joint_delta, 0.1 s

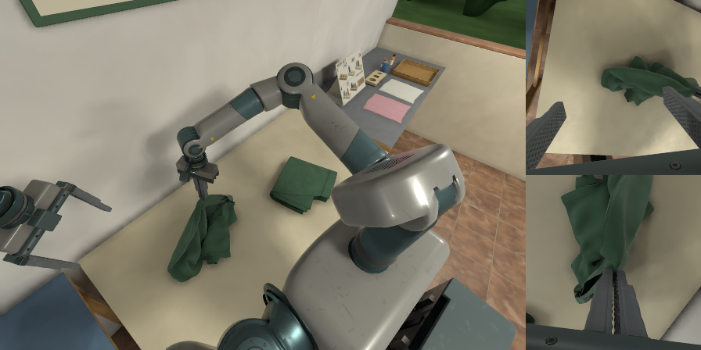R joints 111 3 -117 90 -68 66 -44, 579 70 234, 0 0 -100, 85 53 0, 4. L joints 101 71 -73 108 113 -101 80, 505 394 416, 6 -28 -96, 58 -77 26, 128. Torso joints 765. Base. Camera 58 263 955, 48 -45 -75, -64 -77 5

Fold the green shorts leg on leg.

R543516524521535530500496 L497516510493543533560500 T501
